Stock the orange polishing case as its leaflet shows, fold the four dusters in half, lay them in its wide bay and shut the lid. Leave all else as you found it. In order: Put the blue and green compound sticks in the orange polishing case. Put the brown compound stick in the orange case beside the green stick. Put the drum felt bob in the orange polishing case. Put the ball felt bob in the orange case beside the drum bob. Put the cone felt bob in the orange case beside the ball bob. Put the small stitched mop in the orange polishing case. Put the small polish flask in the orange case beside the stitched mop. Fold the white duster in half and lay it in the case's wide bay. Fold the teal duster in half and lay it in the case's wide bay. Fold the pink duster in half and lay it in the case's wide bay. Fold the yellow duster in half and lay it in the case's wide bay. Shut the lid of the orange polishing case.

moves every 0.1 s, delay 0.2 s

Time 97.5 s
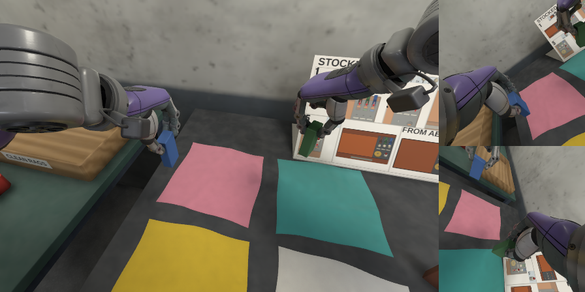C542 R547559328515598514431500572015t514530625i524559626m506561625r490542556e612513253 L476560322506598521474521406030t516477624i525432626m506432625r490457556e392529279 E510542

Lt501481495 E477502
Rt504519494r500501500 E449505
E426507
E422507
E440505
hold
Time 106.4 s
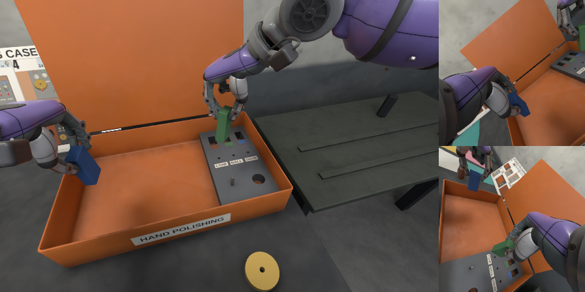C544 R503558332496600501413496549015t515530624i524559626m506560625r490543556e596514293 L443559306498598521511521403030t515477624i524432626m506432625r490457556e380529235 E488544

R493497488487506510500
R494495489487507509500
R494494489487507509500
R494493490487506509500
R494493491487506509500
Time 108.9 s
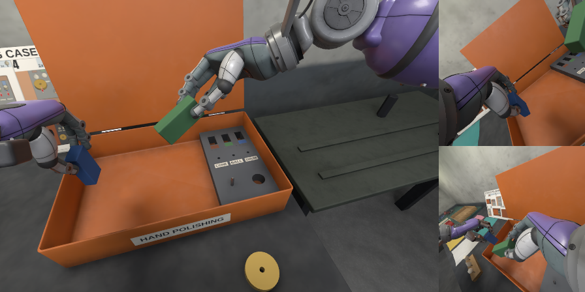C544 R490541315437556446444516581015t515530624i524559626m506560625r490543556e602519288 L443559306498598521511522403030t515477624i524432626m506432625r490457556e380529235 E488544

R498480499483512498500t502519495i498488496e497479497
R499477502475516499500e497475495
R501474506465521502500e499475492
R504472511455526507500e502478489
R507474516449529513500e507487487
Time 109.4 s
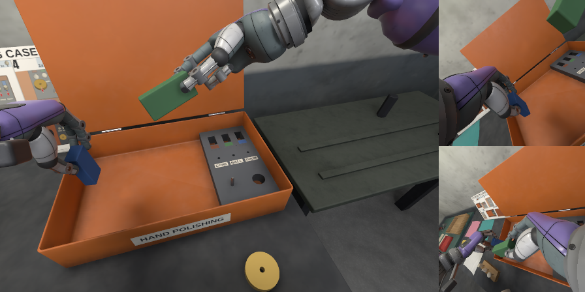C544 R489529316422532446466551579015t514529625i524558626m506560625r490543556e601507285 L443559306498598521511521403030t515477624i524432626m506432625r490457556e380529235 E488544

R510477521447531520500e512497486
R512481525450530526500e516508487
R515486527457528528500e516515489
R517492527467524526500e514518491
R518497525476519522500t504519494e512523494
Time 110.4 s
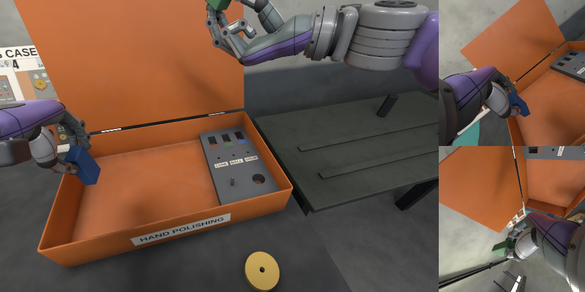C544 R503514342426442534442581512015t515530625i524559626m506560625r490543556e612519277 L443559306498598521511522403030t515477624i524432626m506432625r490457556e380529235 E488544

R504501504499502503500 Lt501481495i498512497m500507498
R502500502
hold
hold
R504502504497503501500
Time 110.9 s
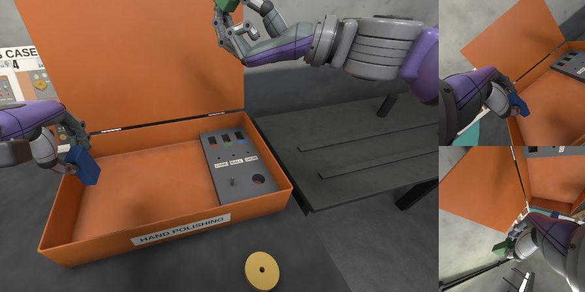C544 R505515344429440538440579512015t515530625i524559626m506560625r490543556e613522277 L443559306498598521511521403030t515477624i524433626m506432625r490457556e380529235 E488544

R508505509494506502500
R511507512491508502500
R513507514489510503500
R515507516488511504500
R515509516488511504500
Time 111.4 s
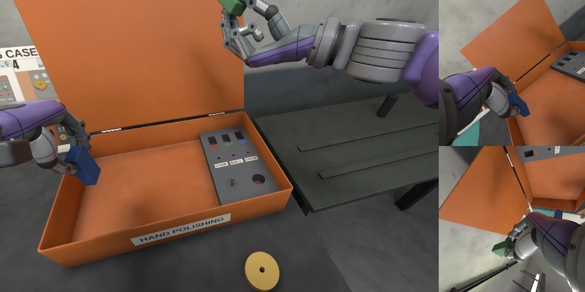C544 R510517350437443553438578509015t515530625i524559626m506560625r490543556e614522275 L443559306498598521511521403030t515477624i524433626m506432625r490457556e380529235 E488544

R516510515488511504500
R517511514488512504500
R518511513488512504500
R517512511488511504500
R515512508488510505500
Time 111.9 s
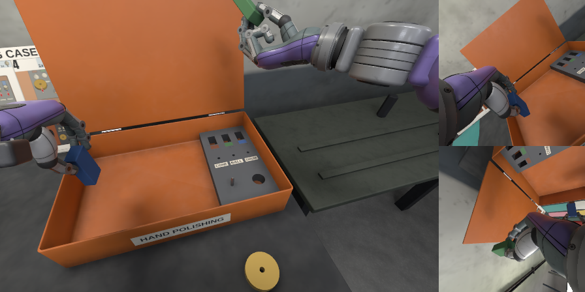C544 R520524359455454577434575506015t515530625i524559626m506560625r490543556e615523274 L443559306498598521511521403030t515477624i524433626m506432625r490457556e380529235 E488544

R512512506488508506500
R510512503487506507500
R509512502486505508500
R508512500486504509500
R508512499486504509500
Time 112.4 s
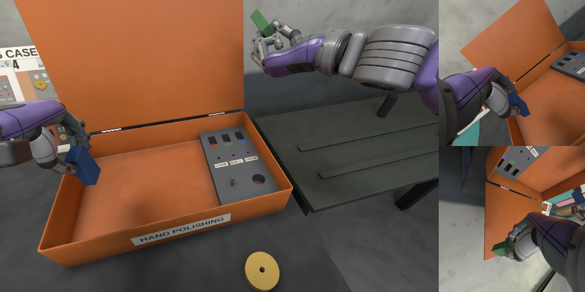C544 R527531362471470591425567498015t515530625i524559626m506560625r490543556e616524272 L443559306498598521511521403030t515477624i524433626m506432625r490457556e380529235 E488544

R507512498487504509500 Lt503481496m500508498
R507513498487505509500
R506513497486505509500
R506512496486504509500
R506513496486504508500
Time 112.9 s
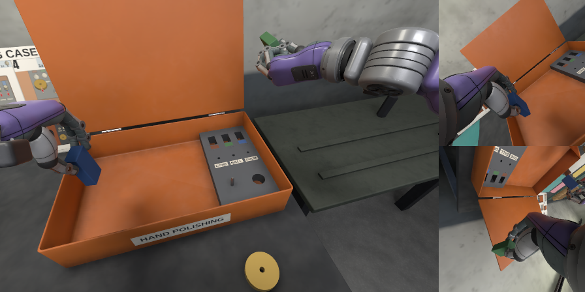C544 R532539361483491598414551490015t515530625i524559626m506560625r490543556e617525270 L443559306498598521511521403030t515478625i524433626m506432626r490457556e380529235 E488544

R505513496487504508500
R505513495487504509500
R505512494486504509500
R504512494486505508500
R503512493486505508500
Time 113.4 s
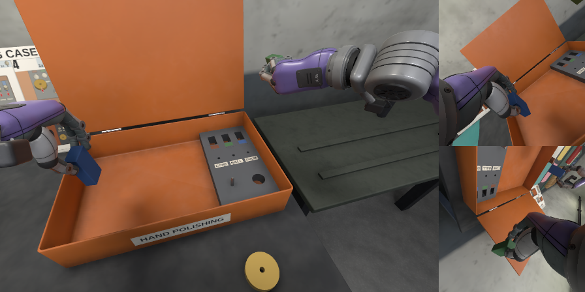C544 R535547359490515598406532486015t515530625i524559626m506560625r490543556e618526268 L443559306498598521511521403030t515478625i524433626m506433626r490457556e380529235 E488544

R503512492487504509500
R503512492487505509500
R502511493486505509500
R500510494486504508500
R496509496485503506500
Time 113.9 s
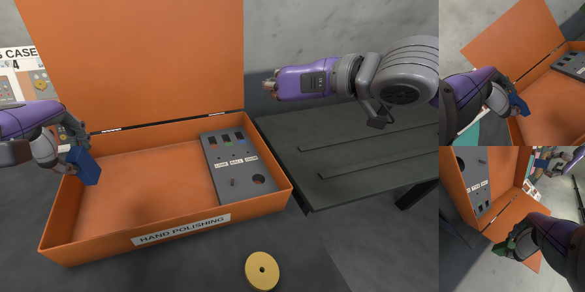C544 R537555354494539592401512489015t515530625i524559626m506560625r490543556e619527267 L443559306498598521511521403030t515478625i524433626m506433626r490457556e380529235 E488544

R492507498484501503500t504520494m500493497
R489506499484500502500
R487505500484500501500
R486505501483500501500
R485505502483499501500
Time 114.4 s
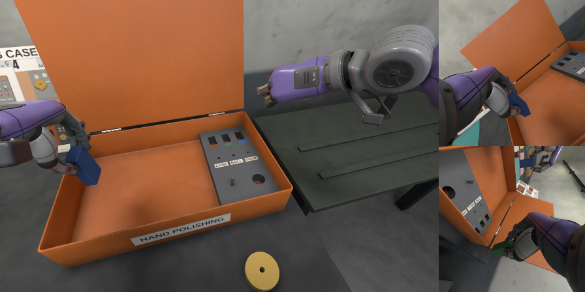C544 R532560353493564577401502489015t515530625i525559626m506560625r490543556e615524273 L443559306498598521511521403030t515478625i524433626m506433626r490457556e380529235 E488544

R485505502483499501500
R485505502483499501500
R484506504484499501500
R482507507484499500500
R478509512484498498500
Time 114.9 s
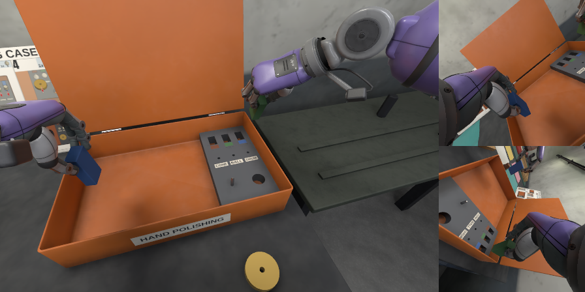C544 R524563353491585552401497488015t515530625i525559626m507560625r490543556e606522284 L443559306498598521511521403030t515478625i524433626m506433626r490457556e380529235 E488544

R475511516485497496500e462495531
R474511519485497495500
R475511520485497495500
R478510517488497496500
R482508514492498497500
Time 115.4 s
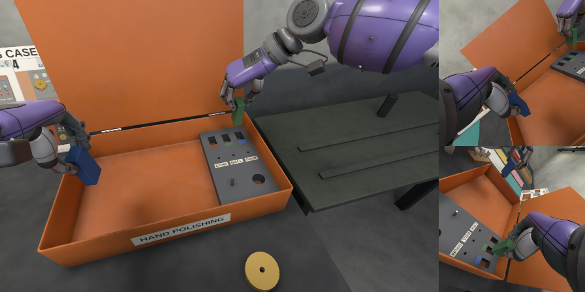C544 R511570361495597524401499483015t515530625i525559626m507560625r490543556e584521301 L443559306498598521511521403030t515478625i524433626m506433626r490457556e380529235 E488544

R491504508496499498500
R497501502
hold
hold
hold
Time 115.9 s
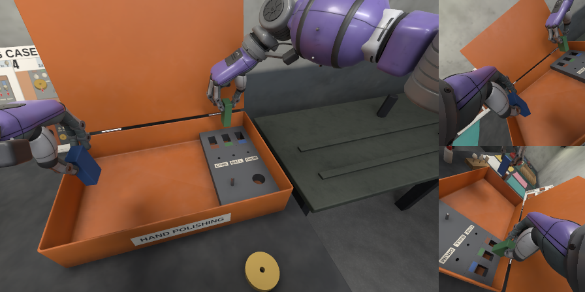C544 R506572364497599516402500481015t515530625i525559626m507560625r490543556e573523305 L443559306498598521511522403030t515478625i524433626m506433626r490457556e380529235 E488544

hold
R500505501
R500511501
R500515500501500500500
R500517500502500499500
R501518500502500499500
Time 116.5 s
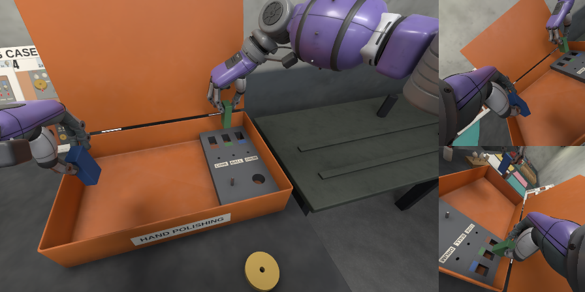C544 R506575364497599516402500481015t515530625i525559626m507560625r490543556e574525305 L443559306498598521511521403030t515478625i524433626m506433626r490457556e380529235 E488544

R500518500e500504500
R500516501501500500500
R500512501501501499500
R500507500
hold
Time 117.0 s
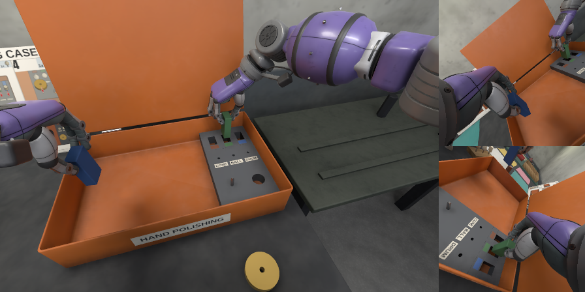C544 R506585365498598519402502481015t515530625i525559626m507560625r490543556e574528306 L443559306498598521511522403030t515478625i524433626m506433626r490457556e380529235 E488544

hold
hold
R500499500500499500500
R501500499500498500500
R501502499
R500503499
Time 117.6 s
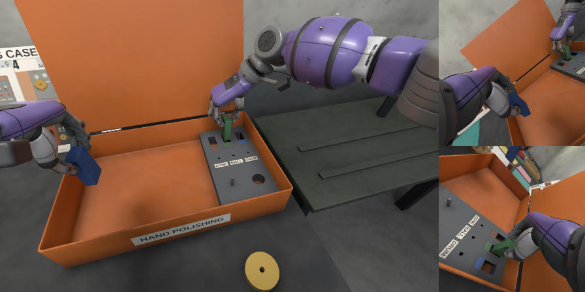C544 R506586365499598519402503480015t515530625i525559626m507560625r490543556e574528306 L443559306498598521511521403030t515478625i524433626m506433626r490457556e380529235 E488544

R500504500
R500505500
R500505500
R500504500
R500504500
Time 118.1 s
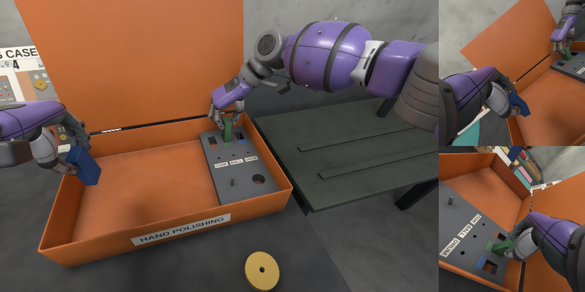C544 R506588364499598519402503480015t515530625i525559626m507560625r490543556e574530306 L443559306498598521511521403030t515478625i524433626m506433626r490457556e380529235 E488544

R500504500
R500504500
R500504500
R500504500
R500504500
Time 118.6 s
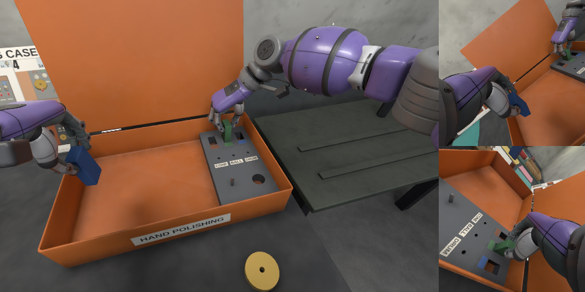C544 R506591365499598519402503480015t515530625i525559626m507560625r490543556e573531306 L443559306498598521511521403030t515478625i524433626m506433626r490457556e380529235 E488544

R500504499
R500505499
R500505500
R500504500
R500503500
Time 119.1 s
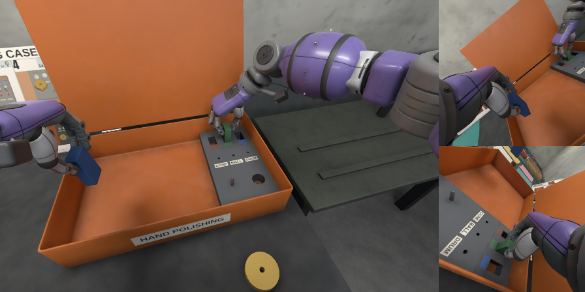C544 R506593364499598519402503480015t515530625i525559626m507560625r490543556e573533306 L443559306498598521511521403030t515478625i524433626m506433626r490457556e380529235 E488544

R500504500
R500503500
R500502500
R500500500
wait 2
Rm499494498
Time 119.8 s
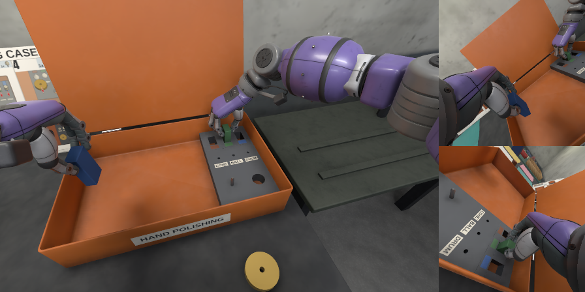C544 R506594364499598519402503480015t515530625i525559626m506560625r490543556e573533306 L443559306498598521511521403030t515478625i524433626m506433626r490457556e380529235 E488544

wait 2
Rt502512497i498494498m500496499
Rt500501500i500499500m500499500
Rt500499500i500501500m500501500
Rt500499500i500501500m500502500
Rt500498500i500502500m500502500
Rt500498500i500503500m500503500 Lt502480495i498510497m500508497
Rt500494499i500510499m500507499r500499503
Rt500496499r500499505
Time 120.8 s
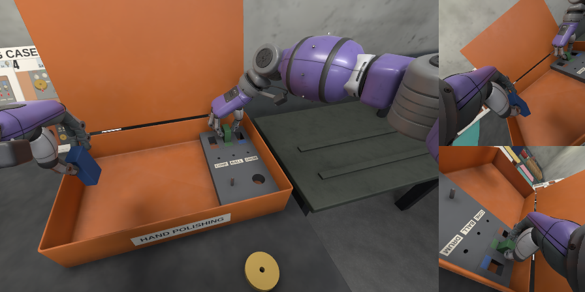C544 R506594364499598519402503480021t515526625i525562626m506563626r490543556e573533306 L443559306498598521511521403030t515478625i524433626m506433626r490457556e380529235 E488544

Rt500498500i499506500r500499505
Ri499501500r500499505
Rr500499505
Rr500499504
Rt500501500
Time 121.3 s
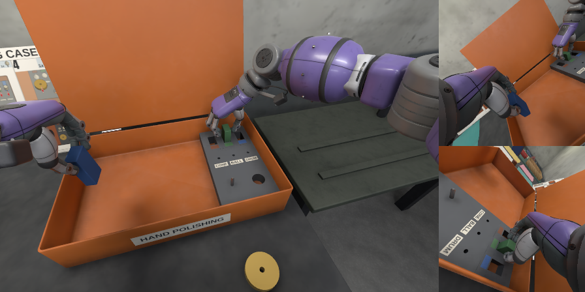C544 R506594364499598519402503480032t515523625i524570626m506569625r490541563e573533306 L443559306498598521511521403030t515478625i523433626m507433626r490457556e380529235 E488544

hold
hold
R500489500
R501476500
R503468499
R507465497500501500500
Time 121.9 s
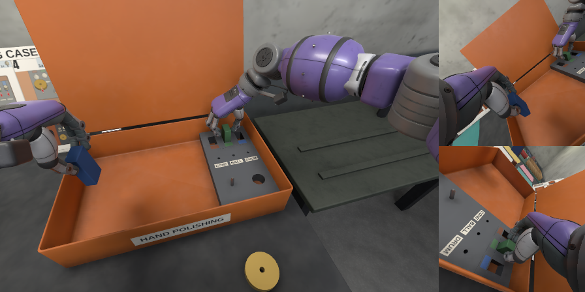C544 R506591364499598519402503480031t515524625i523570626m506569625r490540566e574531306 L443559306498598521511521403030t515478625i523433626m507433626r490457556e380529235 E488544

R515467494499506501500e520480492
R523468490497511501500
R530471487496513501500
R533473486497514501500
R533475486497514501500
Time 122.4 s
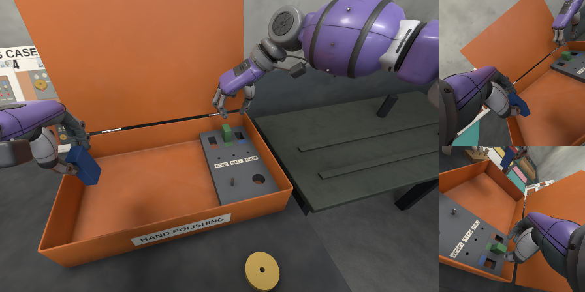C544 R514573361500599517400501491031t515524625i523570626m506569625r490540566e586522300 L443559306498598521511521403030t515478625i523433626m507433626r490457556e380529235 E488544

R534476486496514501500
R535479485496514501500
R536483483497514501500e530492472
R537487481497515501500
R538490480497515501500
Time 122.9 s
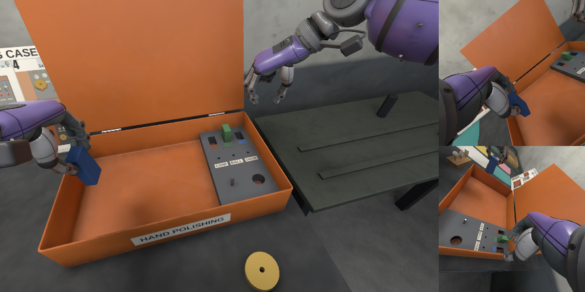C544 R533561353502599511402500518031t515524625i523570626m506569625r490540566e604517286 L443559306498598521511521403030t515478625i523433626m507433626r490457556e380529235 E488544

R538493480497515501500
R539494480498515501500
R539494480498515501500
R539494480497515501500
R539495480497515501500
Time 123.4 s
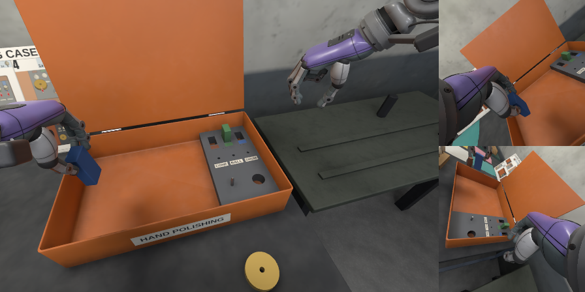C544 R554556341502600507411498546031t515524625i523570626m506569625r490540566e618521268 L443559306498598521511521403030t515478625i523433626m507433626r490457556e380529235 E488544

R538495480498515501500
R537495480498515501500
R535494482497514501500
R531495484497512500500
R524497487498508500500 Lt501480495i500509498m499508497
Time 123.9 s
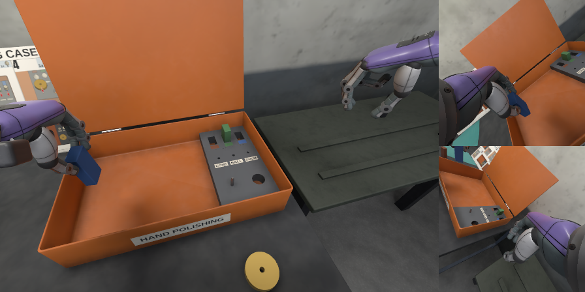C544 R575553330500600503428498570031t515524625i523570626m506569625r490540566e625529250 L443559306498598521511521403030t515478625i523433626m507433626r490457556e380529235 E488544

R514498493499504500500
hold
hold
hold
L510500506500499500500
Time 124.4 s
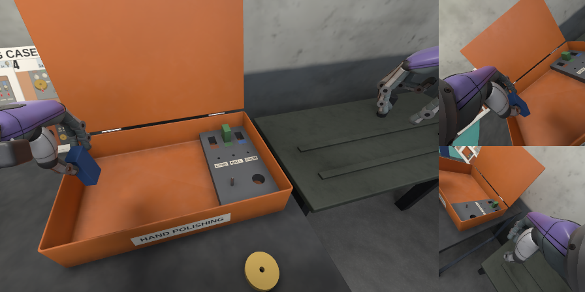C544 R584552325500600500436500577031t515524625i523570626m506569625r490540566e626531245 L443559306498598521511521403030t515478625i525433626m506433626r490457556e380529235 E488544

L520500512499499500500
L528501517498498500500
L532502520499497500500
L535502522499497500500e529497547
L537501523499497500500
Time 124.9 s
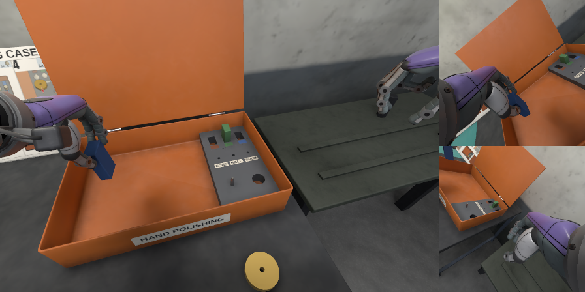C544 R584552325500600500436500576031t515524625i523570626m506569625r490540566e626531245 L452560312497598520513520403030t515478625i525433626m506432626r490457556e388529252 E488544

L538501523499497500500
L537502523498497500500
L538502523498497500500e539497534
L538501523499497500500e540496530
L537501523499497500500e538496525
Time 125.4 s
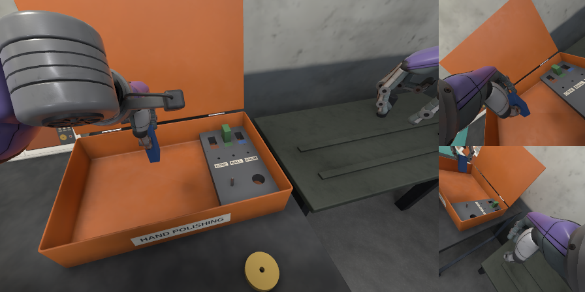C544 R584552325500600500436500576031t515524625i523570626m506569625r490540566e626531245 L472561324496599516519516403030t515478625i525433626m506432626r490457556e408528274 E488544

L537501524499497500500
L536502525
L534503526500498499500
L532504529
L529506531
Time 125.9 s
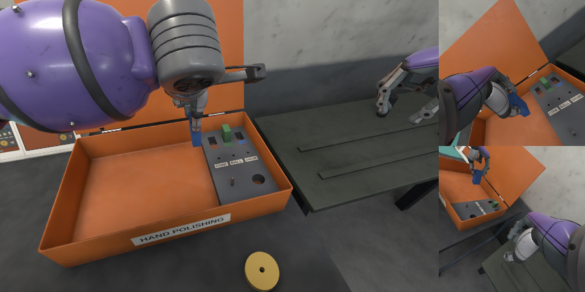C544 R584552325500600500436500576031t515524625i523570626m506569625r490540566e626531245 L492562337495599513524514404030t515478625i525433626m506432626r490457556e430527286 E488544

L528507533t503480495e536499508
L526507534
L525507534
L523510531
L520515528
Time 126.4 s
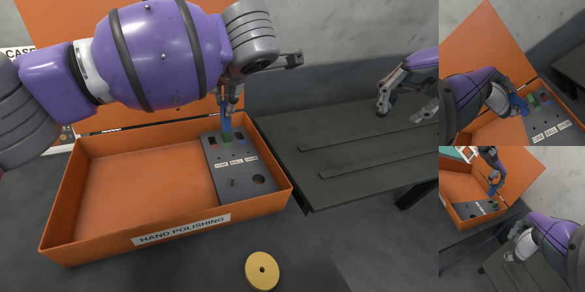C544 R584552325500600500436500576031t515524625i523570626m506569625r490540566e626531245 L508565355495599512525513404030t516478625i525433626m506433625r490457556e451528290 E488544

L515520524
L509527518
L504531512
L500531508
L499527504
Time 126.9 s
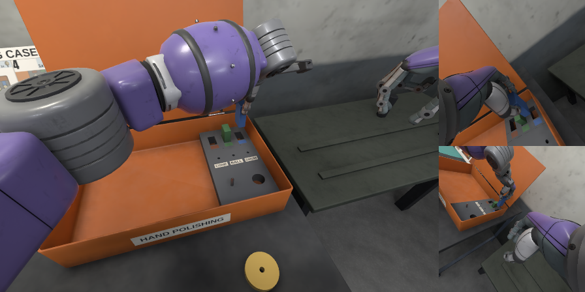C544 R584552325500600500436500576031t515524625i523570626m506569625r490540566e626531245 L517576367496599513525513404030t516478625i525433626m506433625r490457556e466534289 E488544

L499514502e501504500
L499504501500500500500
hold
hold
L500500500
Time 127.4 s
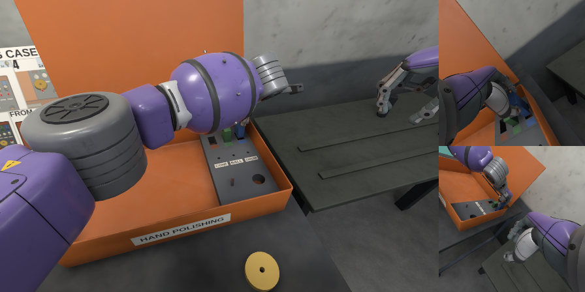C544 R584552325500600500436500576031t515524625i523570626m506569625r490540566e626531245 L517586369496599513525514404030t516478625i525433626m506433625r490457556e467537289 E488544

hold
L501501499
L501502499
L500504499
L500504500
L500504500
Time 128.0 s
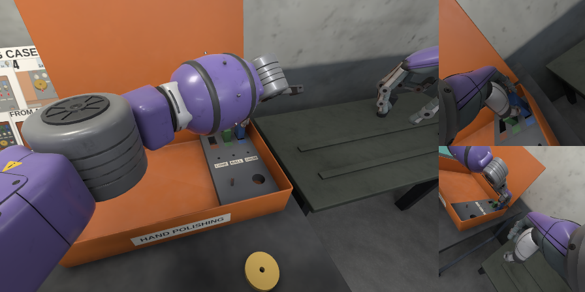C544 R584552325500600500436500576031t515524625i523570626m506569625r490540566e626531245 L517587368496599513525514404030t516478625i525433626m506433625r490457556e467538289 E488544

L500504500
L500505500
L500505500
L500505500
L500504500t501480495i498510497
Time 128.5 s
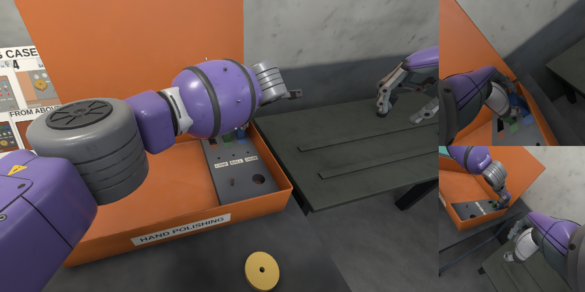C544 R584552325500600500436500576031t515524625i523570626m506569625r490540566e626531245 L517589368496599513525514404030t516478625i525433626m506433625r490457556e468539288 E488544

L500504500
L500504500
L500504500
L500504500
L500504500
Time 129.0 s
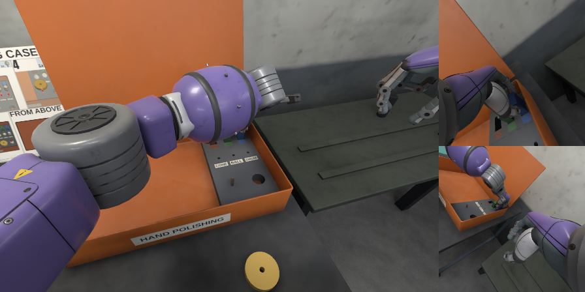C544 R584552325500600500436500576031t515524625i523570626m506569625r490540566e626531245 L517592368496599513525514404030t515478625i524433626m506433625r490457556e468541288 E488544

L500504500
L500504500
L500505500
L500505500
L500505500
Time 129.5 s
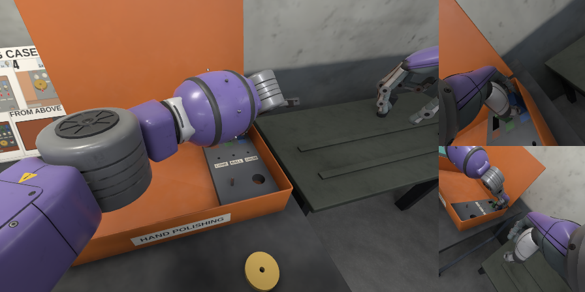C544 R584552325500600500436500576031t515524625i523570626m506569625r490540566e626531245 L517594368496599513525514404030t515478625i524433626m506433625r490457556e468542288 E488544

L500500500
hold
hold
hold
hold
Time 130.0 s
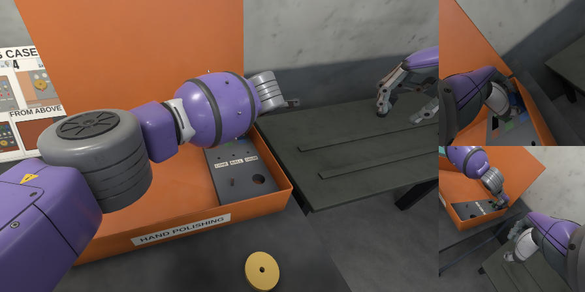C544 R584552325500600500436500576031t515524625i523570626m506569625r490540566e626531245 L517594368496599513525514404030t515478625i524433626m506433625r490457556e468542288 E488544

hold
Lt500490498i499505499m500504499
Lt501500500i500501500m500501500
Lt500501500i500499500m500499500
Lt500501500i500498500m500498500
Lt500501500i500497500m500497500
Lt500502500i500497500m500496500
Lt500503500i500495500m500493500r500502504
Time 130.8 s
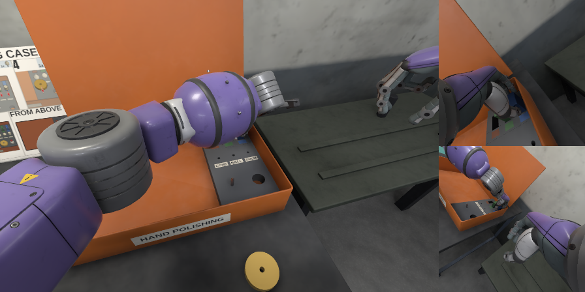C544 R584552325500600500436500576031t515524625i523570626m506569625r490540566e626531245 L517594368496599513525514404034t515480625i524430626m506432625r490457556e468542288 E488544

Lt500502500m500492500r500501505
Lt500499500m501491501r500501505
Lm501491501r500501505
Lm501490501r500501505
Lm501490501r500501504
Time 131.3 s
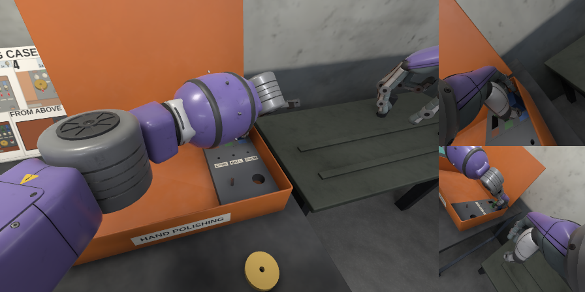C544 R584552325500600500436500576031t515524625i523570626m506569625r490540566e626531245 L517594368496599513525514404039t515482625i524425626m506429625r490459562e468542288 E488544

Lm501490501
L498500503m501489501
hold
L498498503m501488501
L499496503
L499492502
L498488502m501489502
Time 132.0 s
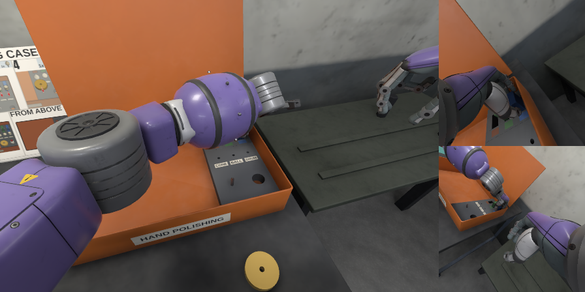C544 R584552325500600500436500576031t515524625i523570626m506569625r490540566e626531245 L517594368496599513525514404040t515481625i524425626m506427625r490460566e468542288 E488544

L498485501
L499484499m500496501
L501482498m499506499
L500481498m499508499
L500486498m500507499
